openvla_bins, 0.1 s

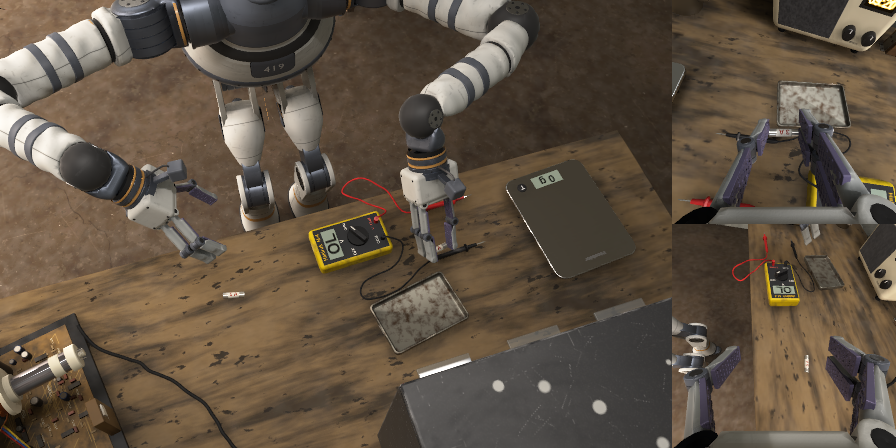R -205 3 1063, 66 37 66, 17 78 -60, 104. L 177 34 1100, 19 88 44, -88 35 -32, 37. Camera 1085, 1 -45 -89

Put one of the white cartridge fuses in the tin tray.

128 128 128 128 128 128 221 126 145 123 129 128 129 0
